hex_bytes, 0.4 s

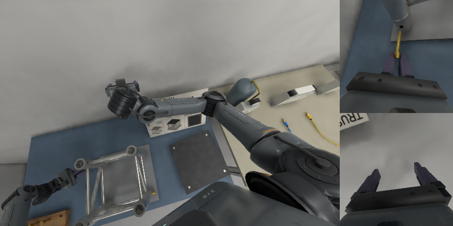R -209 455 309, -32 63 71, -94 -16 -28, 94. L -532 832 -49, 50 68 53, 21 50 -84, 17. Base. Camera 1614, 0 93 36, 100 0 0

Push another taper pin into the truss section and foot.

8008008008008008000068B37F987D800800800E50800800800
